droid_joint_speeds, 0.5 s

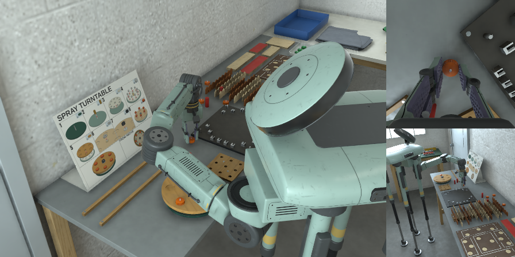R joints 42 104 89 76 -103 -94 -39, 317 -592 40, 0 0 -100, -98 -17 0, 28. Torso joints 605. Base. Camera 468 742 992, -10 -82 -56, -99 12 -1

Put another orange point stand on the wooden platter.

[-0.46, 0.17, -0.22, 0.49, -0.20, -0.09, -0.10, 1.00, -0.001, 0.000, 0.000, 0.000]
